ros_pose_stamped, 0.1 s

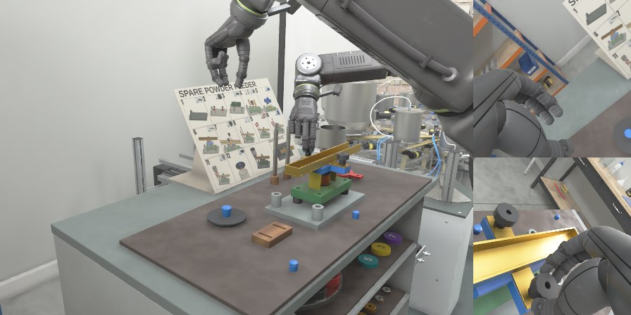R 519 -124 146, -3 5 -100, -50 86 6, 23, tips 12 20 105, 20 56 106, 5 56 106, -8 33 55, -18 33 50. L 533 138 321, 0 0 -100, -100 0 0, 25, tips 13 -21 105, 20 -58 105, 5 -58 105, -8 -34 56, -18 -33 50. Base. Camera 29 688 397, 64 -71 -29, -75 -67 0
right_pose: {position: {x: 0.5192, y: -0.1239, z: 0.1457}, orientation: {x: 0.259, y: -0.965, z: -0.030, w: 0.008}}
right_gripper: {position: 0.0235}
right_thumb: {thumb_x: 0.0120, thumb_y: 0.0202, thumb_z: 0.1045}
right_index: {index_x: 0.0205, index_y: 0.0563, index_z: 0.1058}
right_middle: {middle_x: 0.0050, middle_y: 0.0562, middle_z: 0.1056}
right_ring: {ring_x: -0.0084, ring_y: 0.0333, ring_z: 0.0554}
right_little: {little_x: -0.0176, little_y: 0.0332, little_z: 0.0501}
left_pose: {position: {x: 0.5335, y: 0.1385, z: 0.3207}, orientation: {x: 0.707, y: -0.707, z: -0.001, w: 0.001}}
left_gripper: {position: 0.0248}
left_thumb: {thumb_x: 0.0129, thumb_y: -0.0206, thumb_z: 0.1046}
left_index: {index_x: 0.0197, index_y: -0.0579, index_z: 0.1049}
left_middle: {middle_x: 0.0054, middle_y: -0.0580, middle_z: 0.1053}
left_ring: {ring_x: -0.0080, ring_y: -0.0340, ring_z: 0.0559}
left_little: {little_x: -0.0177, little_y: -0.0331, little_z: 0.0504}
base: {forward: 0.0000, left: 0.0000, turn_left: 0.000}

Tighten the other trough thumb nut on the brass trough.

right_pose: {position: {x: 0.5191, y: -0.1242, z: 0.1440}, orientation: {x: 0.062, y: -0.998, z: -0.031, w: 0.003}}
right_gripper: {position: 0.0063}
right_thumb: {thumb_x: 0.0140, thumb_y: 0.0372, thumb_z: 0.0995}
right_index: {index_x: 0.0185, index_y: 0.0483, index_z: 0.1028}
right_middle: {middle_x: 0.0050, middle_y: 0.0492, middle_z: 0.1026}
right_ring: {ring_x: -0.0084, ring_y: 0.0343, ring_z: 0.0534}
right_little: {little_x: -0.0176, little_y: 0.0331, little_z: 0.0481}
left_pose: {position: {x: 0.5338, y: 0.1385, z: 0.3205}, orientation: {x: 0.707, y: -0.707, z: -0.001, w: 0.001}}
left_gripper: {position: 0.0251}
left_thumb: {thumb_x: 0.0131, thumb_y: -0.0197, thumb_z: 0.1045}
left_index: {index_x: 0.0202, index_y: -0.0576, index_z: 0.1054}
left_middle: {middle_x: 0.0054, middle_y: -0.0577, middle_z: 0.1053}
left_ring: {ring_x: -0.0080, ring_y: -0.0340, ring_z: 0.0560}
left_little: {little_x: -0.0176, little_y: -0.0331, little_z: 0.0505}
base: {forward: 0.0000, left: -0.0001, turn_left: 0.000}
